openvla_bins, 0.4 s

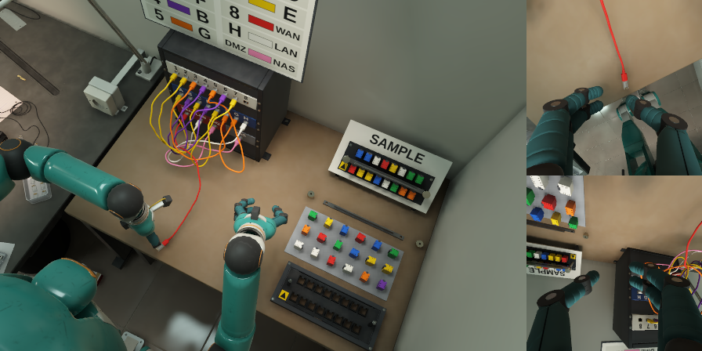R -1 78 1033, 16 -30 94, -99 -12 12, 42, tips 0 -30 145, 12 29 147, -12 29 147. L -288 138 1111, -2 37 93, 51 81 -31, 31, tips 0 25 145, 12 -24 147, -12 -23 147. Base. Camera 1171, 3 -43 -90

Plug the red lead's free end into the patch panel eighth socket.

138 134 130 118 118 148 85 128 128 128 128 128 128 128 128 128 134 150 150 119 101 81 63 128 128 128 128 128 128 128 128 128 128 128 128
